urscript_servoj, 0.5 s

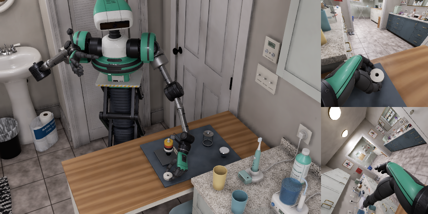R joints 76 41 -44 118 -144 58 -44, 526 -22 625, 43 90 0, 90 -43 -3, 96, tips 15 -12 123, 21 106 124, 4 106 125, -13 107 122, -28 104 102. L joints 36 31 -16 43 80 -37 -2, 635 360 27, 24 -61 -75, -93 -37 1, 29, tips 15 -16 124, 15 -77 126, 6 -43 74, -10 -40 66, -22 -39 59. Torso joints 356. Base. Camera 1957 417 1390, -82 -6 -57, -7 100 -1
servoj([1.3228, 0.7140, -0.7680, 2.0661, -2.5093, 1.0044, -0.7757]) # right
rq_move(0) # right
set_thumb([0.015, -0.012, 0.123]) # right
set_index([0.021, 0.106, 0.124]) # right
set_middle([0.004, 0.106, 0.125]) # right
set_ring([-0.013, 0.107, 0.122]) # right
set_little([-0.028, 0.104, 0.102]) # right
servoj([0.6256, 0.5443, -0.2864, 0.7542, 1.3916, -0.6520, -0.0426]) # left
rq_move(178) # left
set_thumb([0.015, -0.016, 0.124]) # left
set_index([0.015, -0.077, 0.126]) # left
set_middle([0.006, -0.043, 0.074]) # left
set_ring([-0.010, -0.040, 0.066]) # left
set_little([-0.022, -0.039, 0.059]) # left
set_torso([0.356])
set_base([0.000, 0.000, 0.0000])

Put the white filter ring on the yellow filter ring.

rq_move(224) # left
set_thumb([0.015, -0.029, 0.122]) # left
set_index([0.016, -0.063, 0.123]) # left
set_middle([0.006, -0.043, 0.067]) # left
set_ring([-0.010, -0.040, 0.061]) # left
set_little([-0.020, -0.039, 0.055]) # left
set_base([0.000, 0.000, -0.0006])
